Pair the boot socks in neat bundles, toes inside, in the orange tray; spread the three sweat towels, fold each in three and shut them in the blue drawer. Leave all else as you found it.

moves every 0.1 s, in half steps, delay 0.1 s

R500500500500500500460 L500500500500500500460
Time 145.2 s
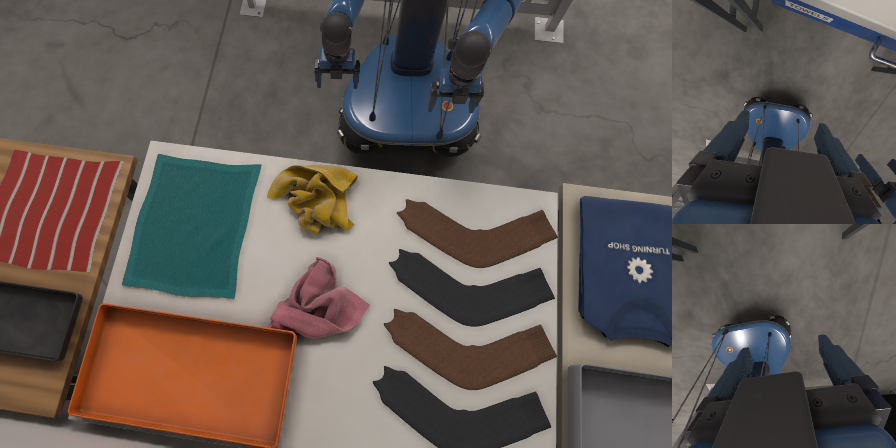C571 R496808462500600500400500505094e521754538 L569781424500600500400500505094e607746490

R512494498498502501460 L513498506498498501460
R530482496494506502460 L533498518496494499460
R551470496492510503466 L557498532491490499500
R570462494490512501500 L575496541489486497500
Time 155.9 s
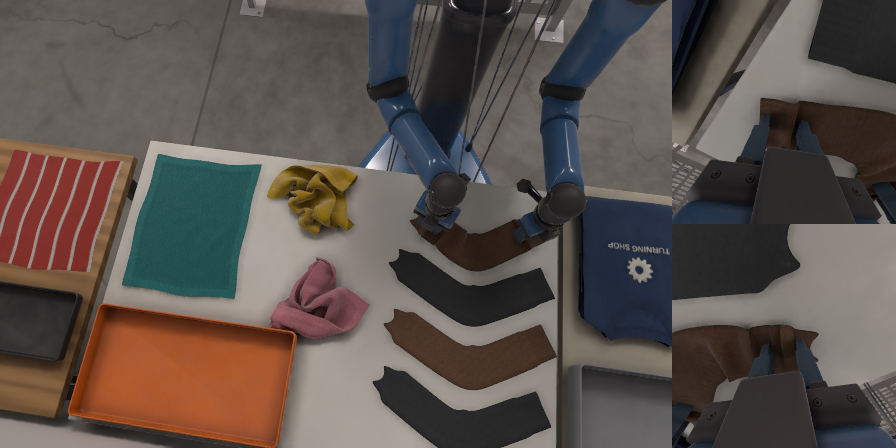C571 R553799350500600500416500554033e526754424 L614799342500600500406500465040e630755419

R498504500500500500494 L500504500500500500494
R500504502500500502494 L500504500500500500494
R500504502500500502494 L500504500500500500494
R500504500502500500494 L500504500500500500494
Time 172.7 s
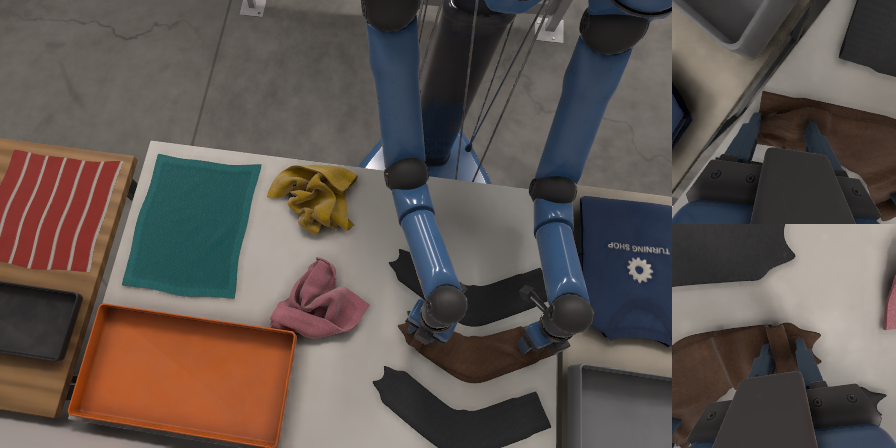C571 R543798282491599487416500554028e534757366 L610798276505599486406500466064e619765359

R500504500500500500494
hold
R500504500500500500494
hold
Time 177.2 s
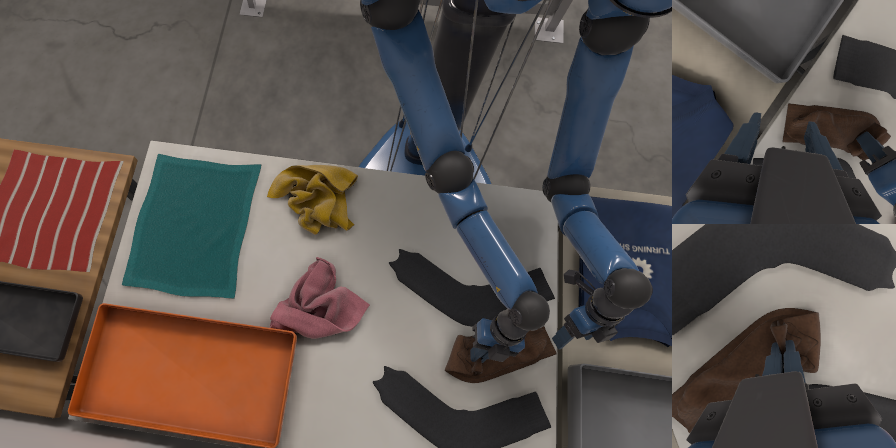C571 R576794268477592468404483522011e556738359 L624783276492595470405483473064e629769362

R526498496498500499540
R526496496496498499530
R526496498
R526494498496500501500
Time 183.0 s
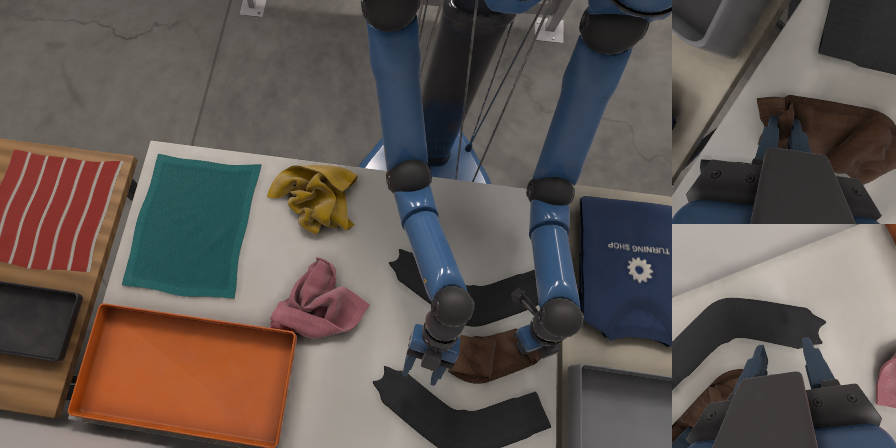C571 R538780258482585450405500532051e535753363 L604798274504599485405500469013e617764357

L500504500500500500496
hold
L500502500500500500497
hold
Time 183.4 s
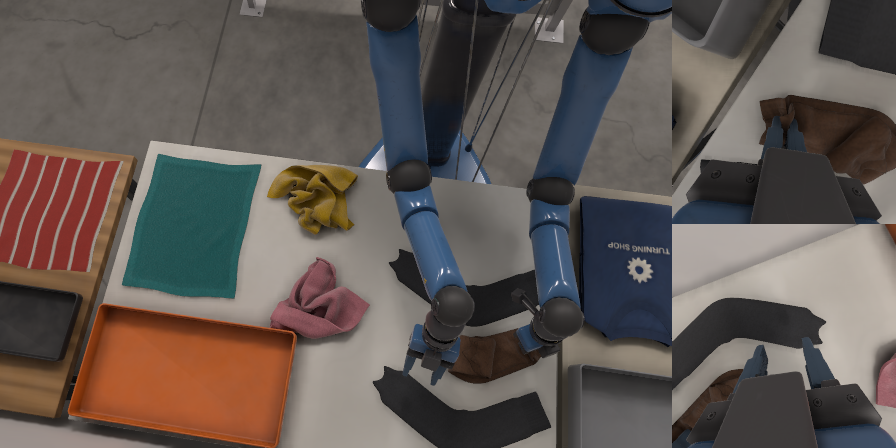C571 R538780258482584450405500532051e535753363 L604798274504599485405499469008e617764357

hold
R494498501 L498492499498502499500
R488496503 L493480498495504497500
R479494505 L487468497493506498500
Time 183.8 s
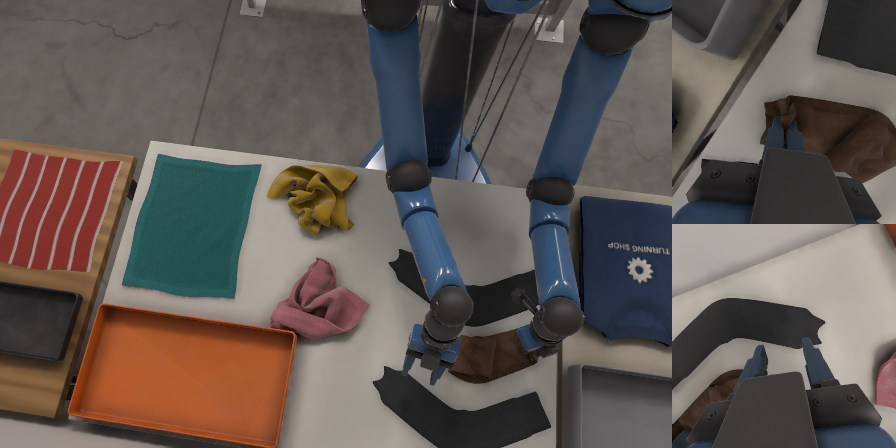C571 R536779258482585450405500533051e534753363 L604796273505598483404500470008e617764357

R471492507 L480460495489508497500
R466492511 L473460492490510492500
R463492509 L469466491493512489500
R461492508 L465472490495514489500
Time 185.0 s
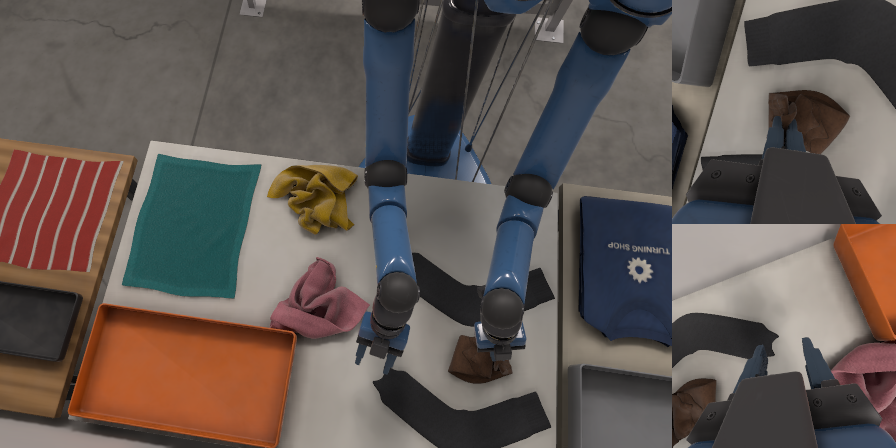C571 R510775264482585450405500532051e522758367 L581786268522593469403523499008e600756355

R481498505 L465520498504512483500
R492498502 L475520500503508489500
R496498501 L485516499502504493500
hold
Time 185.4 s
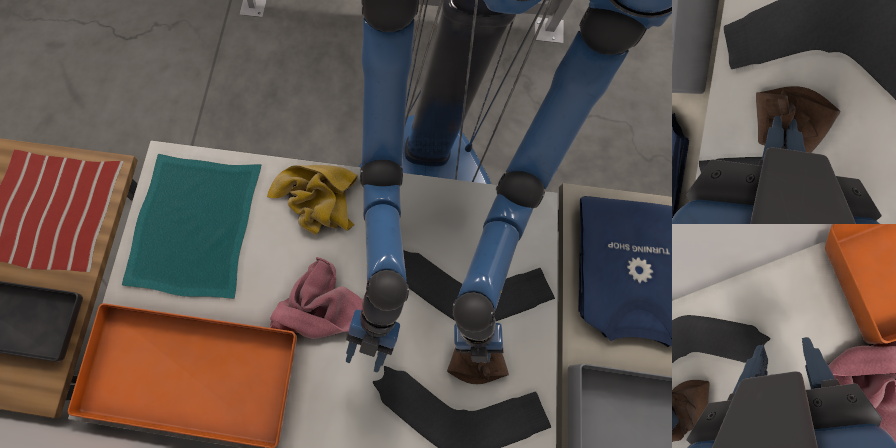C571 R507775265482585450405500532051e520759367 L575791268530591471406533506008e595753354

L498502500
hold
hold
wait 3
L490500502503506512540
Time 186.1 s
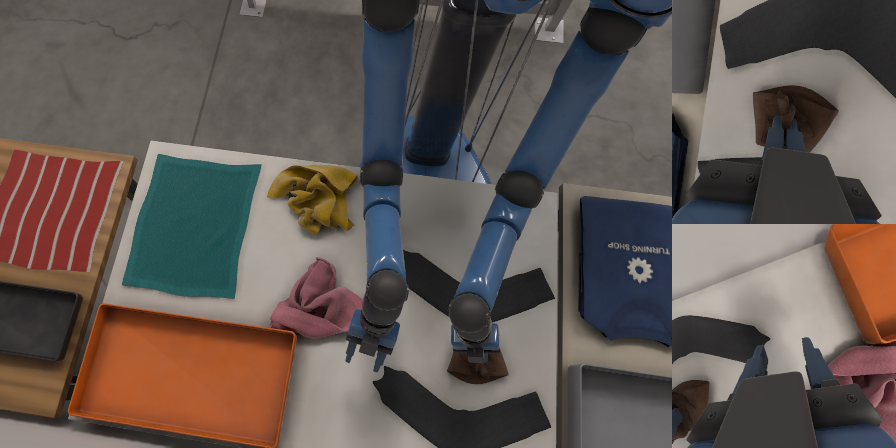C571 R507775265482585450405500532051e520759367 L575791268530591470406533506008e595752354

L480500503504512524500
L476500504505512528500
L472502505504512526500
L468504506503512522500
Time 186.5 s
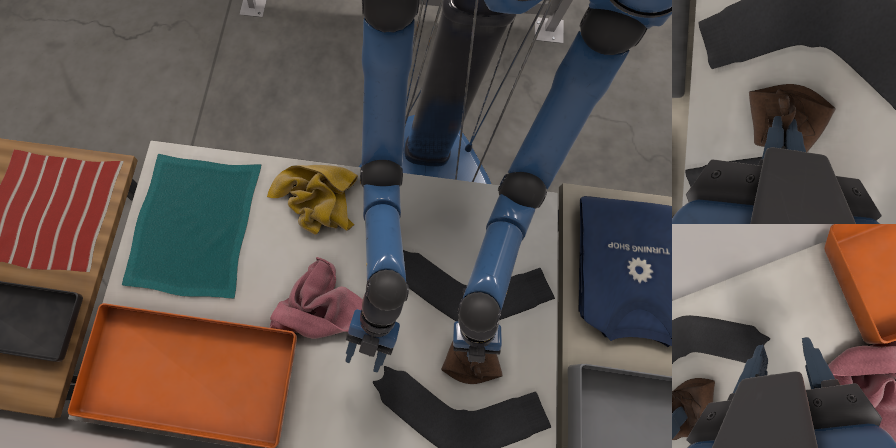C571 R507775265482585450405500532051e520759367 L570791268512595472402516514014e598755354

L468506506504510516500
L468506504503510514500
L468506504503510514500
L468506504503508512500
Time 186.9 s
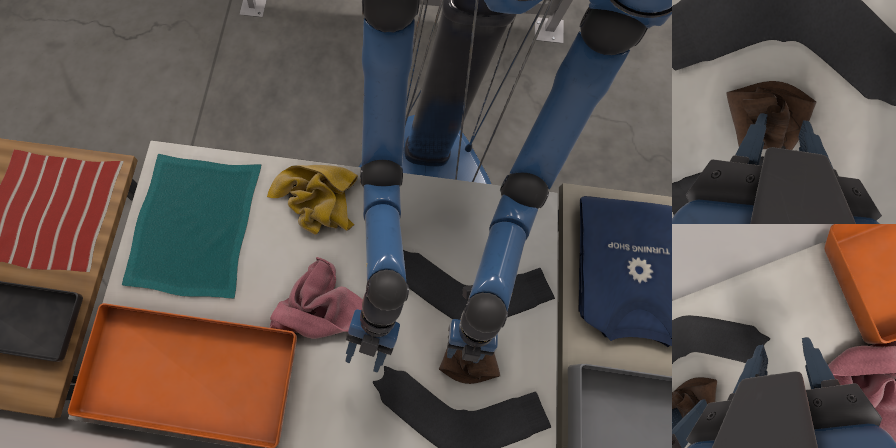C571 R507775265482585450405500532051e520759367 L563792269498596474403504522048e599755354

L468504504500504510500
L468504504500504508500
L470504505500504506500
R500500500 L470502503500504506500
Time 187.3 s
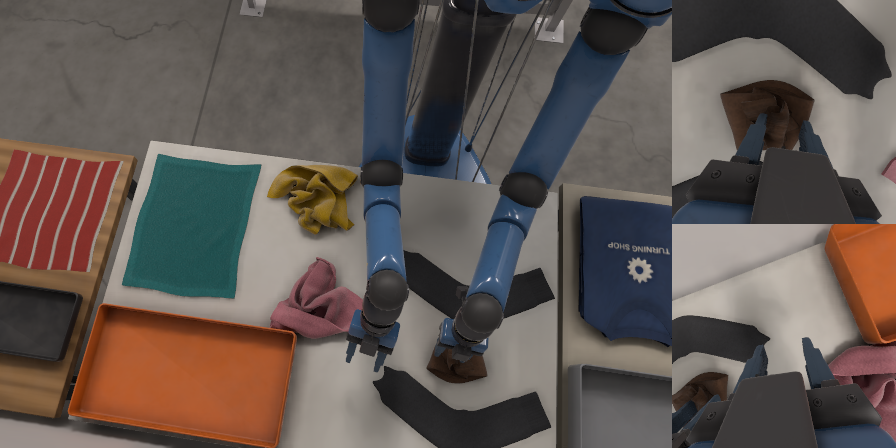C571 R507774265482585450405500532051e520759367 L556793270490596475403497526048e597754354

L470504503502504508500
L482502502
hold
hold
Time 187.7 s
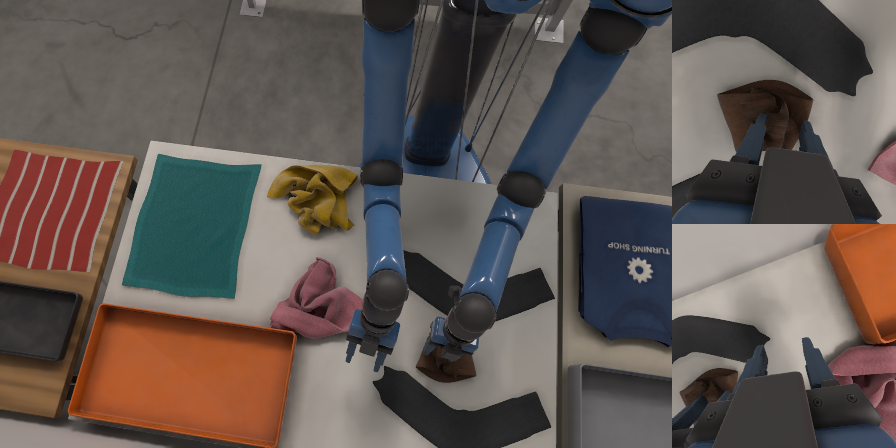C571 R507775265482585450405500532051e520759367 L551793270486596475404493528048e596753354

hold
L496484501496498501500
L496464499494496500500
L505446495491492498500
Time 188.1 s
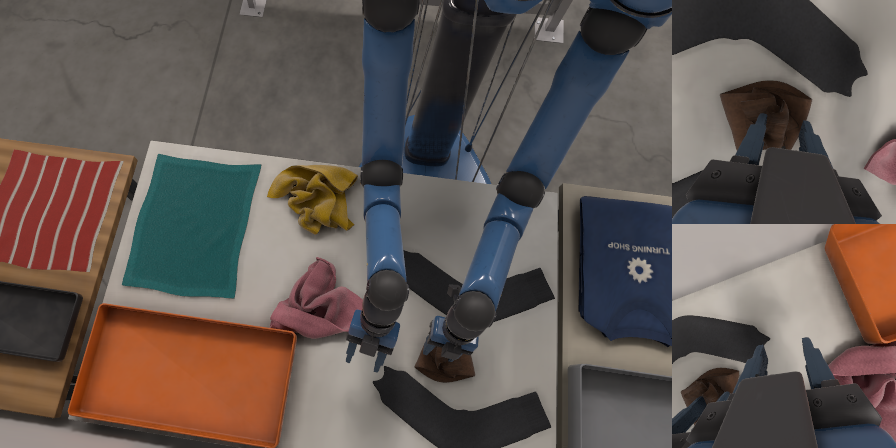C571 R507775265482585450405500532051e520759367 L551788270487595472404495526048e596753354

L522432488489488497500
L543440481491488496500
L562456474491486496500
L573476470491484496500
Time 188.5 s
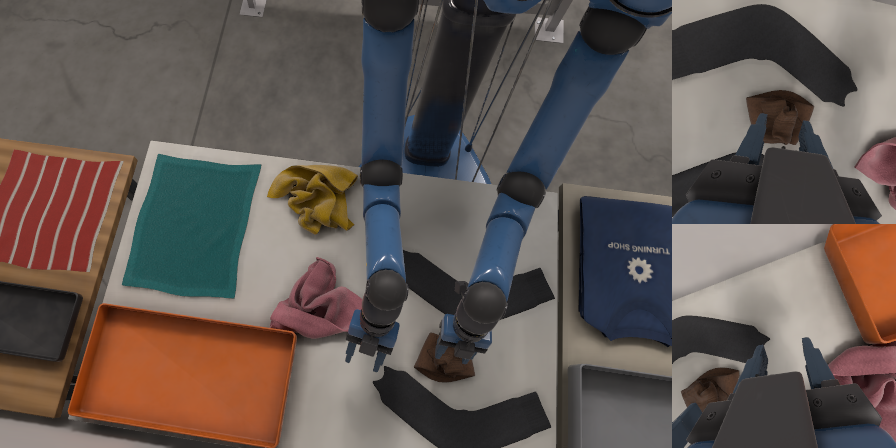C571 R507775265482585450405500532051e520759367 L561776266493593463401499516048e597753353

L577492471491484498500
L577498471492484500500
L574498473492484500500
L559500481494488500500
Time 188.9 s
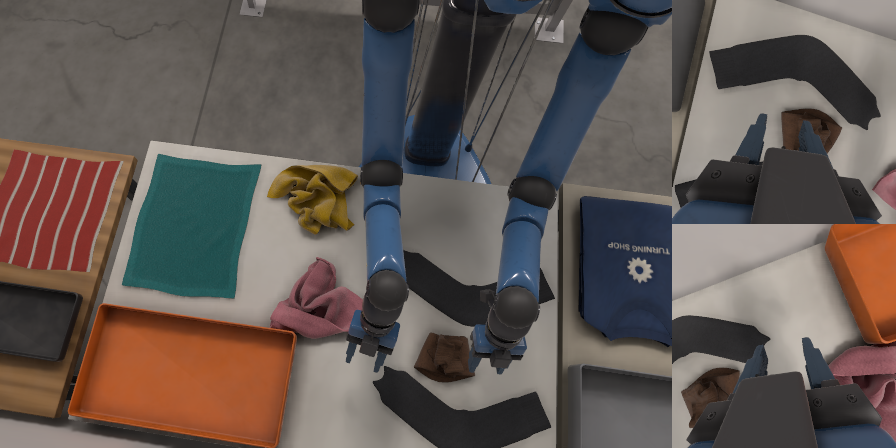C571 R507775265482585450405500532051e520759367 L578776259498590457400500504048e604756352

L540500488496492499500
L519498493
hold
L500500500
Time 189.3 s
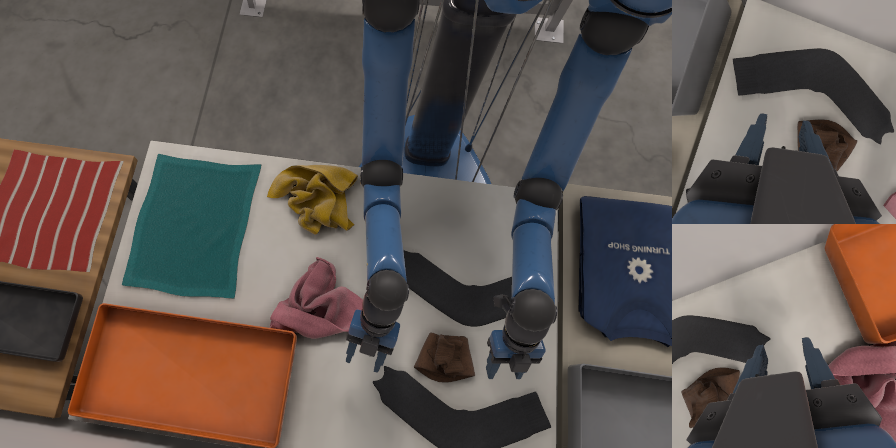C571 R507775265482585450405500532051e520759367 L582776258499590456400500502048e607756352

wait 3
L500498502
hold
hold
R521500503502498500460 L507500496498498500496
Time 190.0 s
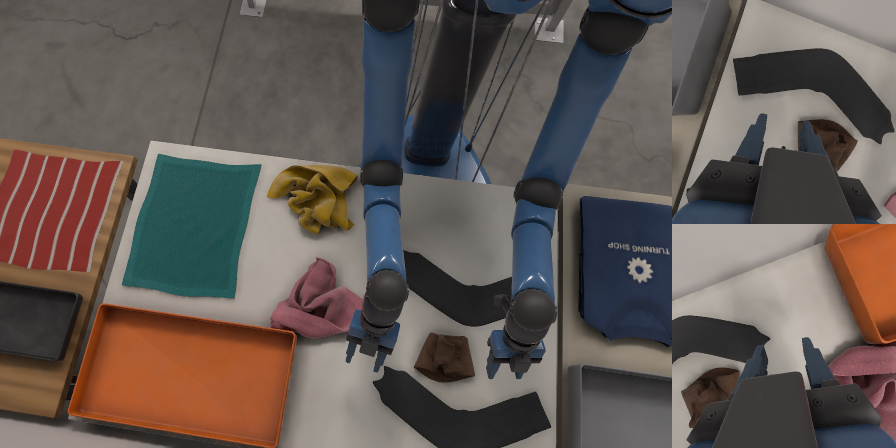C571 R507775265482585450405500532051e520759367 L582776258499590456400500502048e607756352

R545500505506496499460 L517500492498496500500
R566500508510494498460 L527498485498494500500
R579500509510494498500 L533498482496492501500
R585504510511494495500 L534500479496490501500
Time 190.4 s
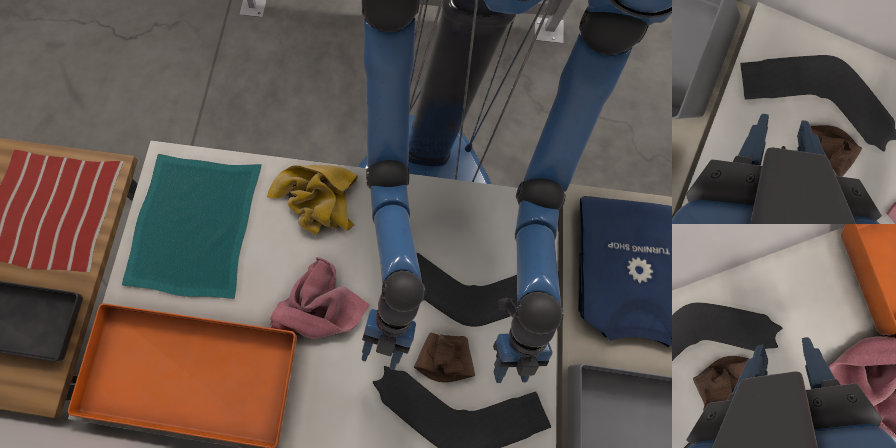C571 R520775266485588454404499529036e526757366 L587776255501589454400500497044e609756351

R587506509511492495471 L534500481498490500500
R586506507512492497500 L531498482498492499500
R584508506514492497500 L531500482496492499500
R583514504516492496500 L531502482496490499500
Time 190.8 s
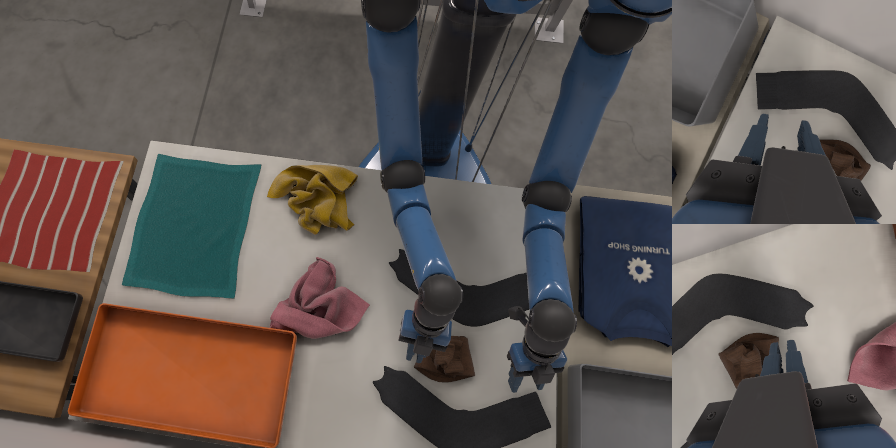C571 R542777268491593463403499522005e534754363 L595776250505588452401500489044e611755350

R581520504516492496500 L531506484498490499500
R580526505516492496500 L529508485498492500500
R575530504514492497500 L527508485496492501500
R560524502510494498500 L520506489496492499500
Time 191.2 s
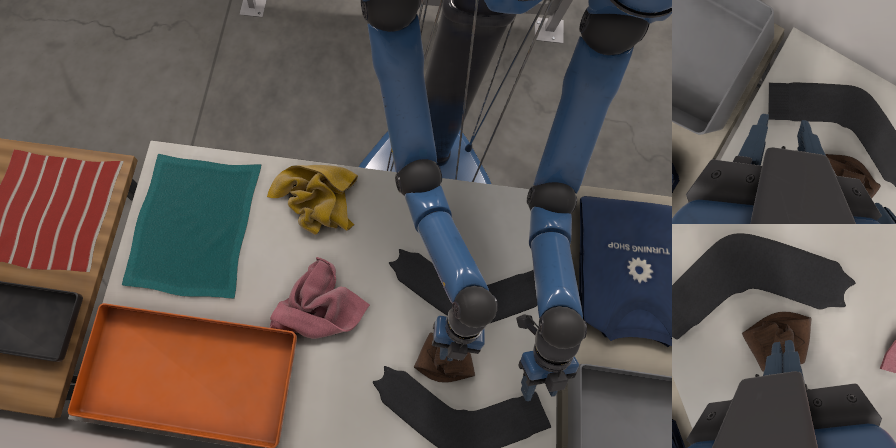C571 R559783269495596473401499517005e542747360 L602778247508587451402500482044e614755349

R541516500508496498500 L513504495
R519508501 L506502499500498500500
hold
hold
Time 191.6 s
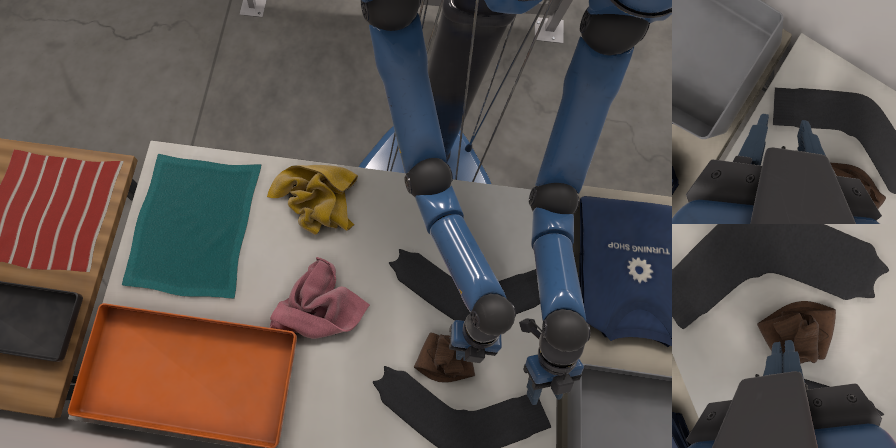C571 R563785269496597476401499515005e544744358 L603779246509587451402500481044e614755349

hold
L500498500
hold
R500500500499500496495 L499498502500502502460
R496498501500498490500 L495498505502508510460
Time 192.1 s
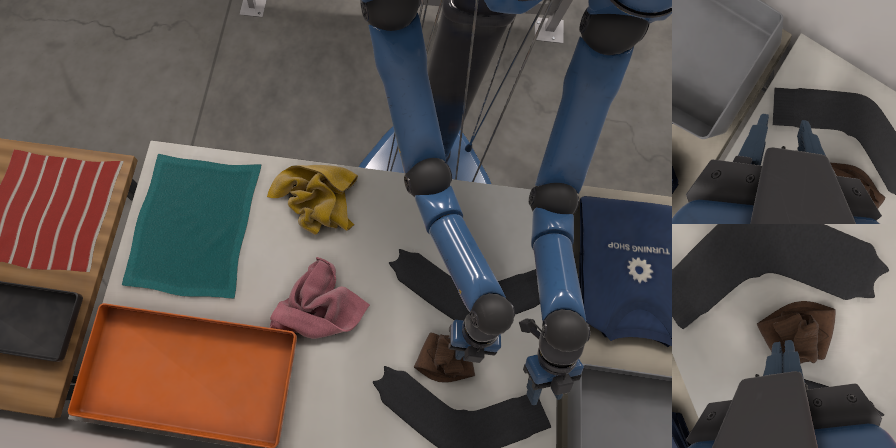C571 R563785269497597476401501515005e544745359 L603778246508587451402499482044e614755349

R492496502498496484500 L492502508504512517460
R492496500497494478500 L487504514507518521500
R492498500498494474500 L479504515508520525471
R490498500498494474500 L475504515509520527500
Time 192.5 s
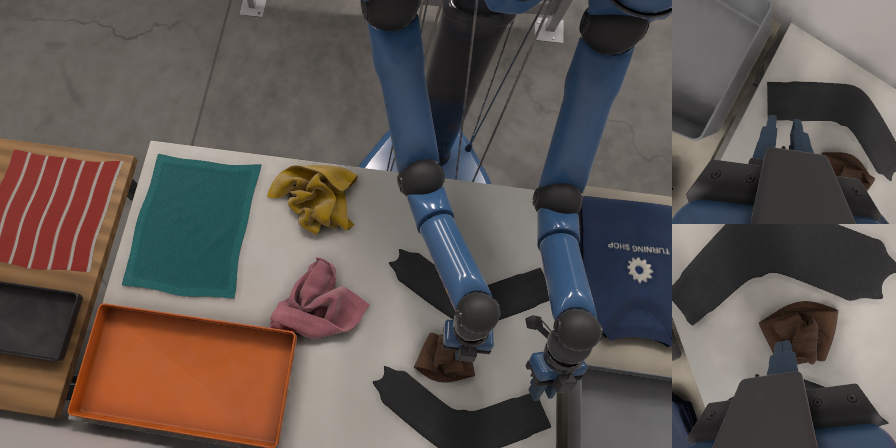C571 R561784269510596474402514512000e538748360 L600779248492589454401487492008e618756349

R492498502498494474500 L469506516509522527500
R494500501497492472500 L467506518509522527500
R496500501495492472500 L464508519509520527500
R498500500496494474500 L461508518509518527500
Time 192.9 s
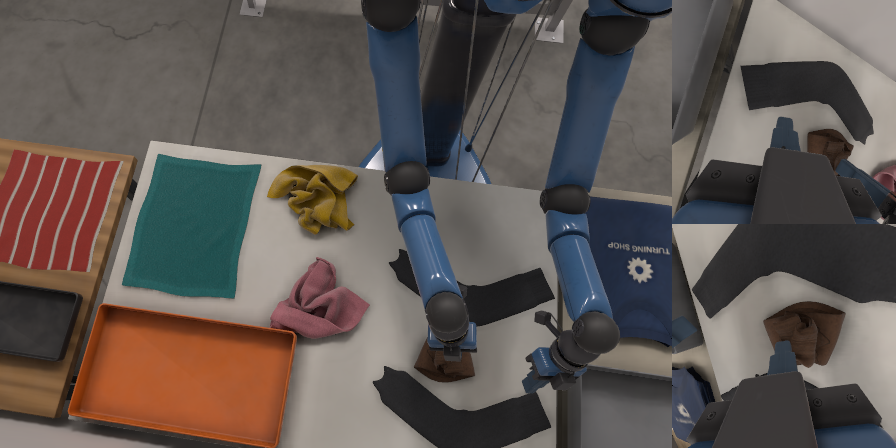C571 R560784269534590473407537505000e531752362 L592781253464587465407464507000e622756348

R498500500498494474500 L451510520511518526500
R498502500497494472500 L442512523511518526500
R498506500497494472500 L436518524511518526500
R500506500497494472500 L434522525511518528500
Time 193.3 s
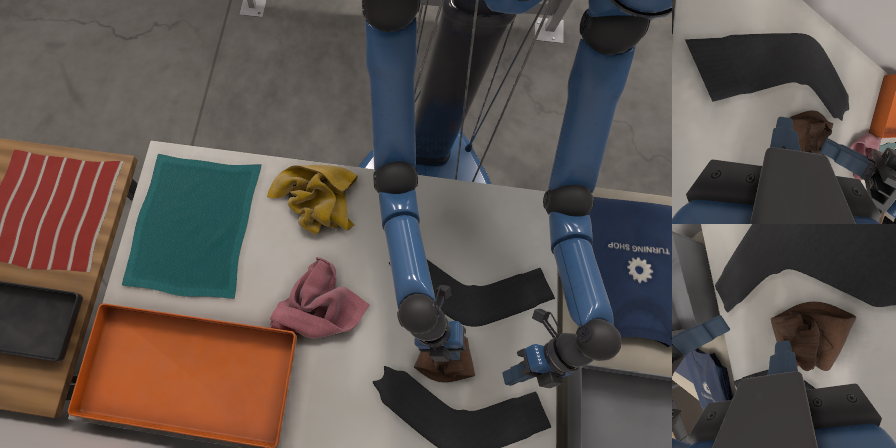C571 R559785269551582473415553501000e525754363 L582783257446581476416448515000e622755348

R500510500498494476500 L441528519510516524500
R502520501499496480500 L450536514509514520500
R506524500499498486500 L466538511505508513500
R508526500 L481536507501504506500
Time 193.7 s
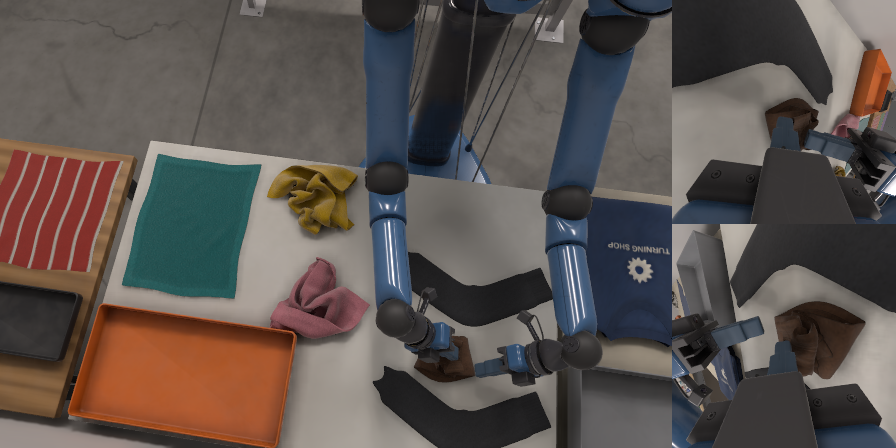C571 R560789269566571474426567497000e522755364 L568791261430571489429433519000e620753346

R506520500 L491526504
hold
R500502500
hold
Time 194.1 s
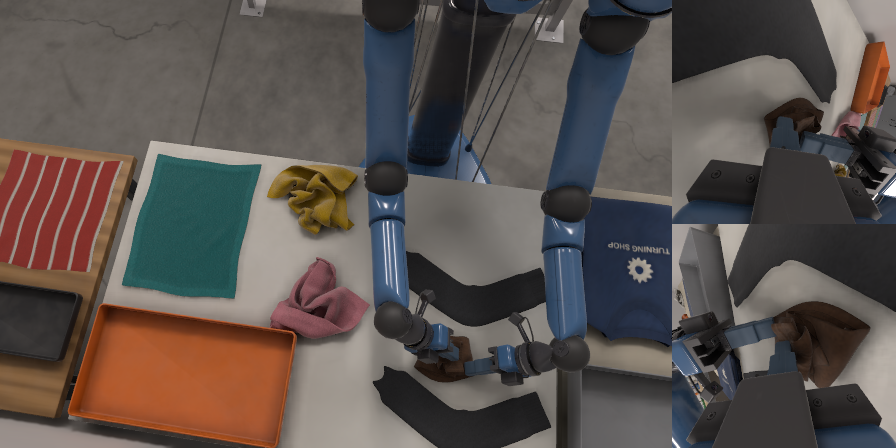C571 R561792269566570474426568497000e522755364 L567795261429570490429432520000e620753346

hold
hold
R492504502 L500502500
R482508502
R474506504 L500502500
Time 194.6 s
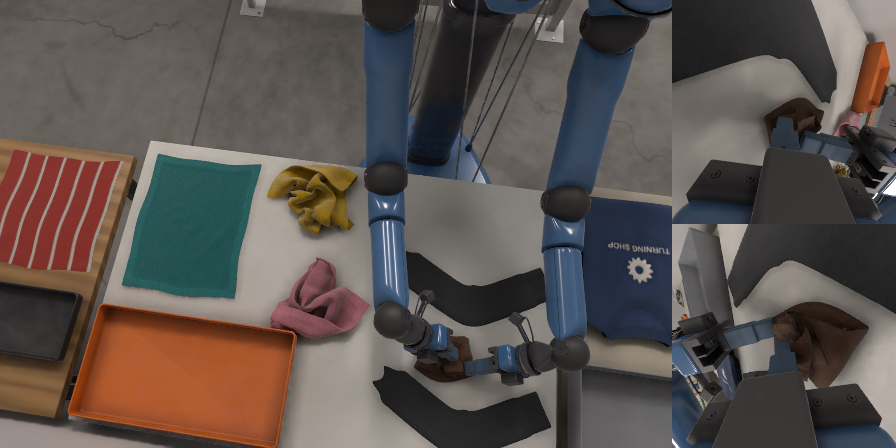C571 R559792269566570474427568497000e522756364 L567795261429570490429432520000e620753346

R470504505
R470504503
R472502503
R472502503
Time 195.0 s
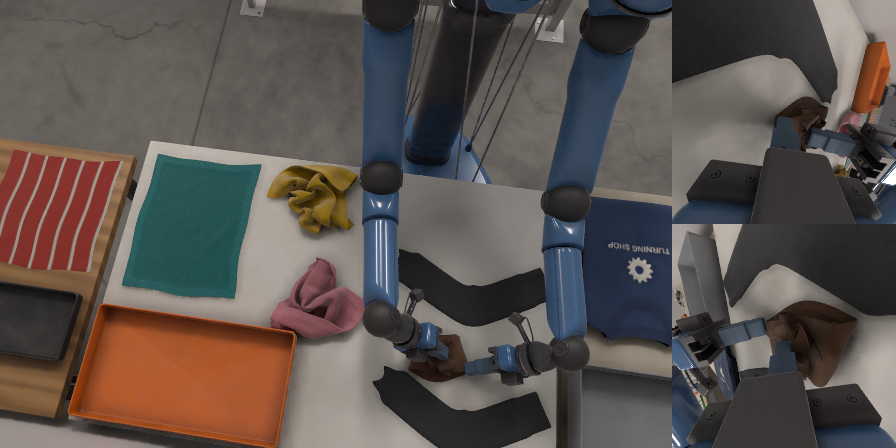C571 R553793270566570474427568497000e519756365 L567795261430570490429432520000e620753346

R472504503
R470506503
R470508503
R472508503
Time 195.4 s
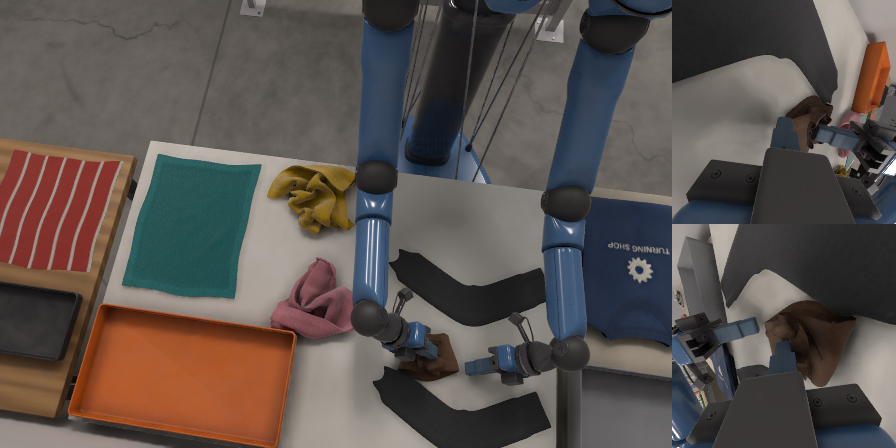C571 R547793270566570474427568497000e516756365 L567795261430570490429432520000e620753346

R472508503
R470510503
R470510503
R470512505
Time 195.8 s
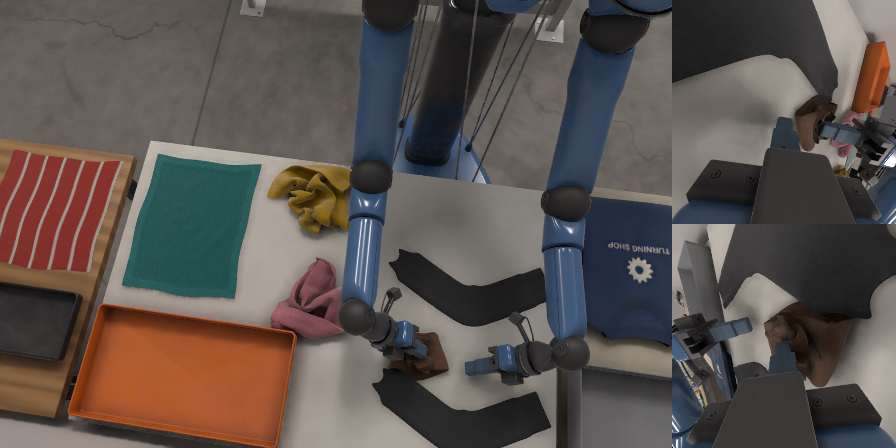C571 R541793271567570474427568497000e513756365 L567795261430570490429432520000e620753346

R472512505
R482512502
hold
hold
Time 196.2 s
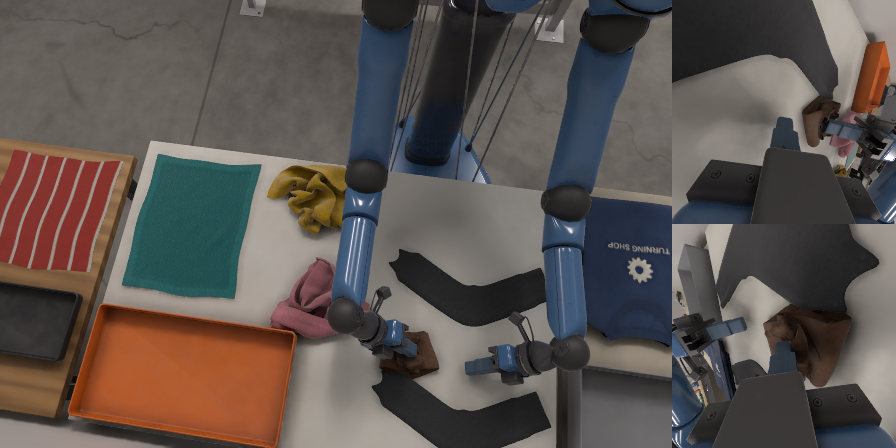C571 R537793271567570474427568496000e511756365 L568795261430570490429432520000e620753346

hold
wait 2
L497502497
hold
hold
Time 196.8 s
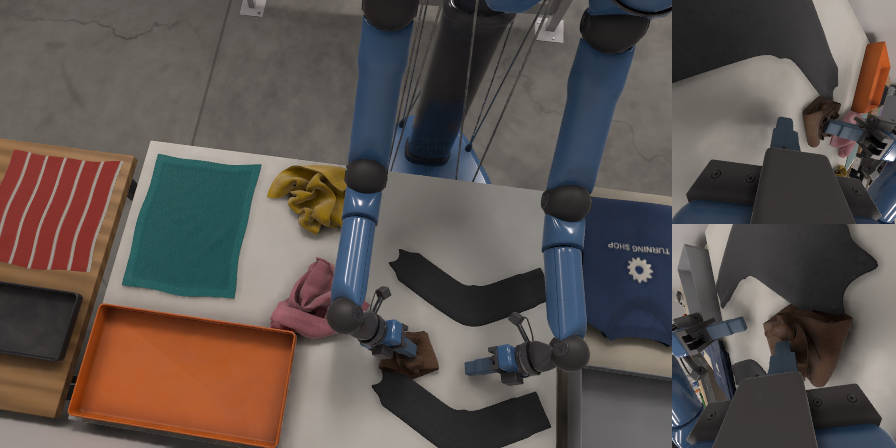C571 R537793271567570474427568496000e511756365 L567795261429570490429432520000e620753346

hold
L490494500500498500500
R498510500 L480484503500496500500
R498508500 L468478506500494500500
R498508500 L459478508500494500500
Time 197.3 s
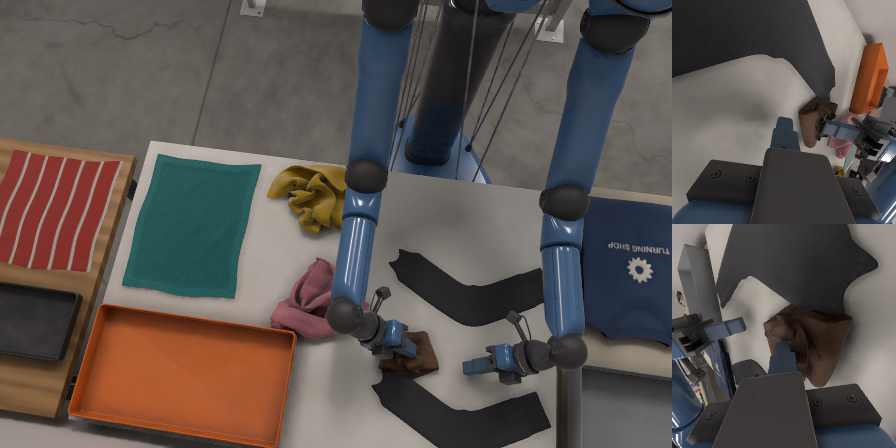C571 R537793271567570474427568497000e511756365 L564793262430570488429432519000e618755348

L453484512500496500500
R498506500 L451492512502496500500
L450498513
R500506500 L451504512
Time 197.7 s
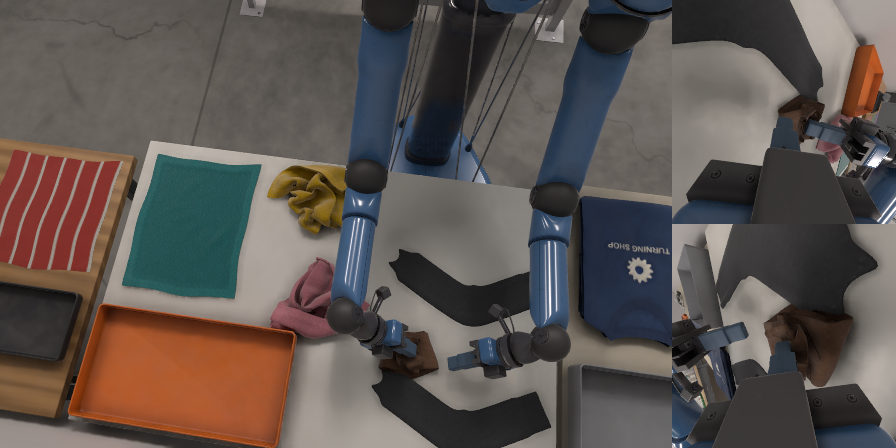C571 R537793272566570474427568497000e511756365 L554790264430570486428432516000e613756350

R500504500 L455512511
L465520509
L479524505
L492522502
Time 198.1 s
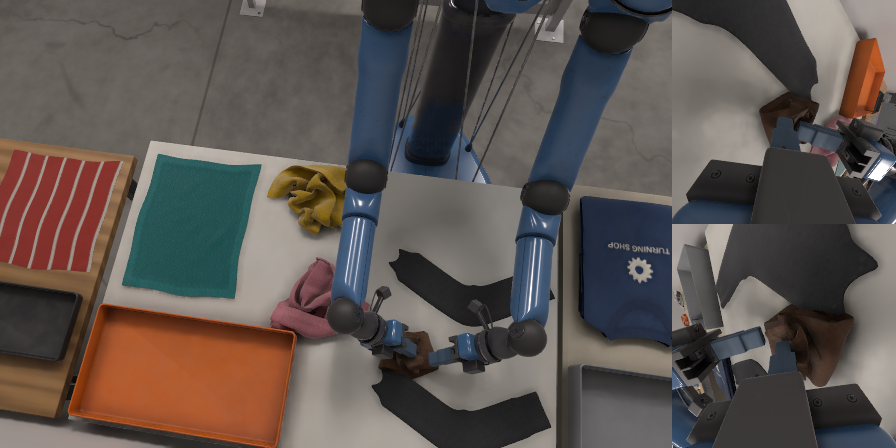C571 R537793272566570474427568497000e511756365 L545793267430570486428432516000e609756351

L498514500
hold
hold
hold
hold
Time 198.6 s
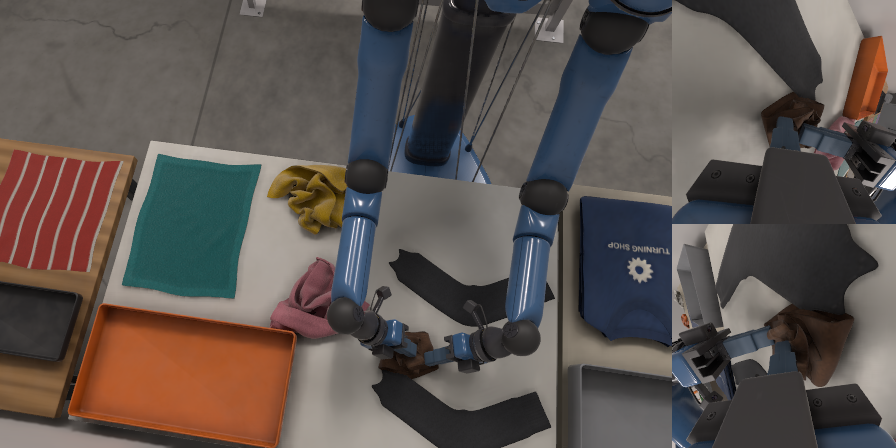C571 R537793272566570474427568497000e512756365 L545795267430570486428432516000e609756351

hold
L500504500
L500506500
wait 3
L500506500
L500508500
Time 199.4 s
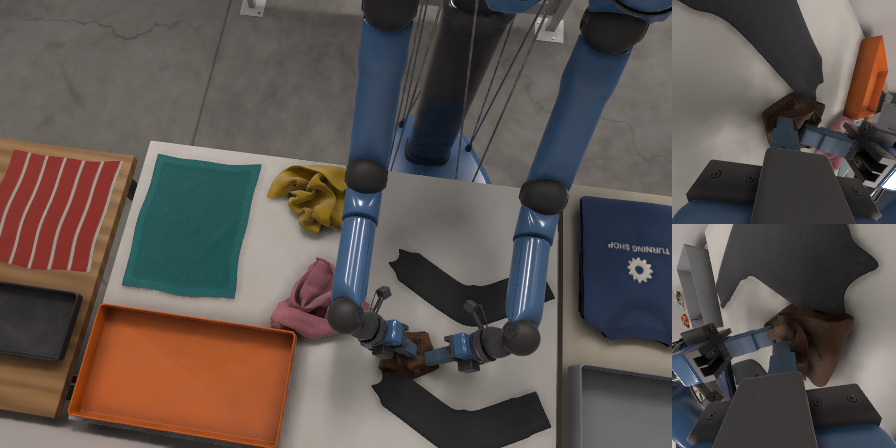C571 R537793272566570474427568497000e512756365 L545796267430570486429432516000e609756351

hold
hold
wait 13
R490502502502500508500
R480500503504502516500
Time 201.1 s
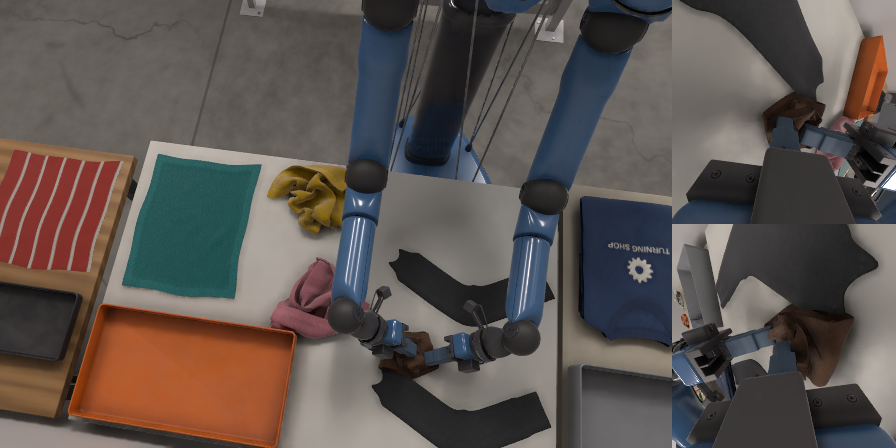C571 R537793272566571474426567497000e512756365 L545796267430570486429432516000e610756351

R474502502503504520500
R470502503504506524500
R470504505504506526500
R470504503505506528500
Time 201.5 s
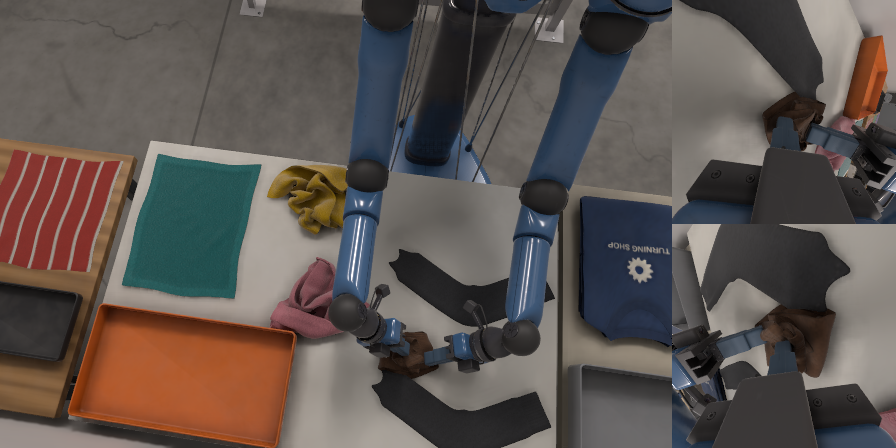C571 R531793273553581474417555501000e513757366 L545796267430570486429432516000e610756351

R470504503505506530500
R472504503505506528500
R484504502502504518500 L500506500
hold
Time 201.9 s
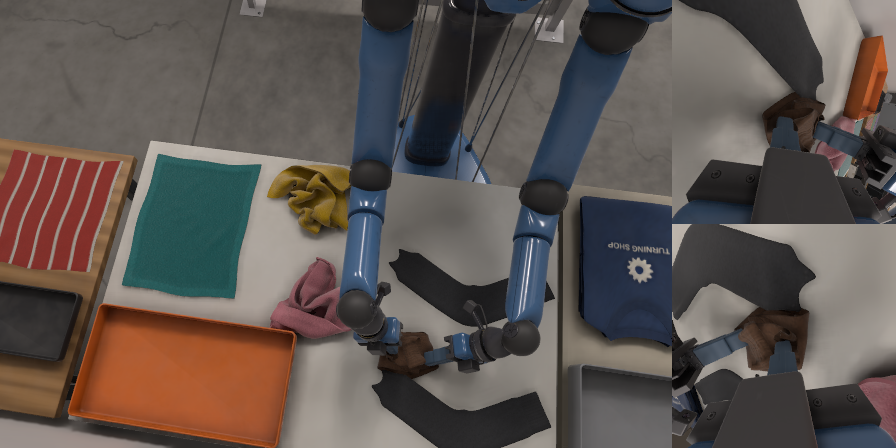C571 R525794274535590475408538507000e515757366 L545796267430570486429432516000e610756351

hold
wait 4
R500502498
hold
hold
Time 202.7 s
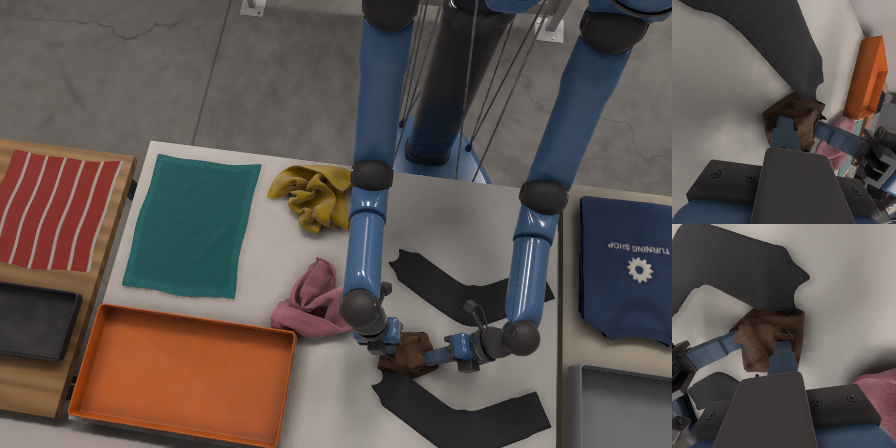C571 R525794273534591475407536507000e515757366 L545796267430570486429432516000e610756351

hold
R490504502502502508500
R476506504504504516500
R462508505503504522500
R456504505503504522500
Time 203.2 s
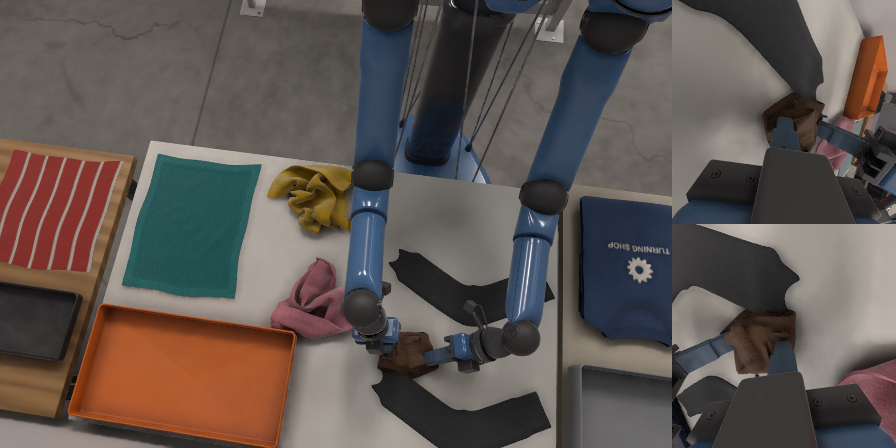C571 R519795274521595476403524510000e515757366 L545796267430570486429432516000e610756351

R470486505502502508500
R488464501499498494500
R503462497498496482500
R516468496496494476500
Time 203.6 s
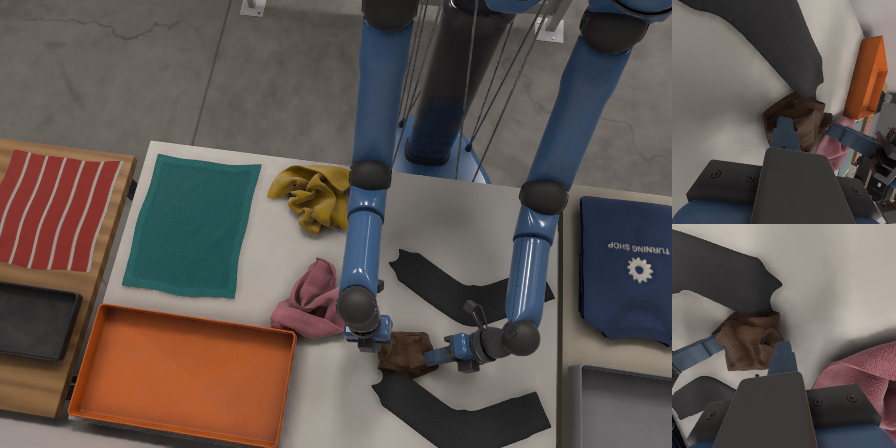C571 R517788275528593475405531508000e513756365 L545796267430570486429432516000e610756351

R533478494496494474500
R547486490497494472500
R553492489497494472500
R553496489495494470500
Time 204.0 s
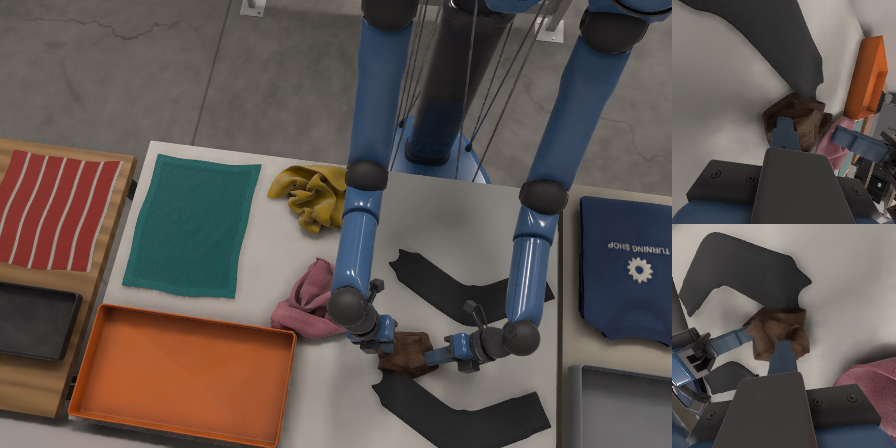C571 R526785273545585475412548503000e512755364 L545796267430570486429432516000e610756351

R551506489495494470500
R545514489495494470500
R533514492496496476500
R519512493498498484500
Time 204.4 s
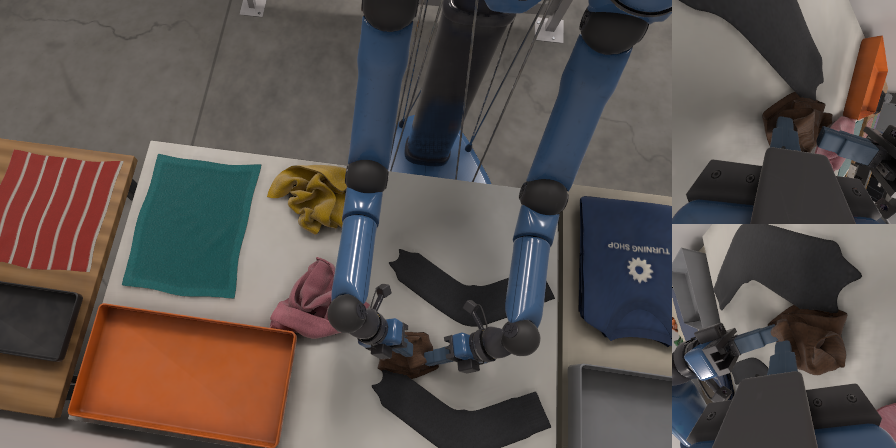C571 R536788271564572474425566498000e512755364 L545796267430570486429432516000e610756351

R509508496498498492500
hold
R500500500
hold
hold
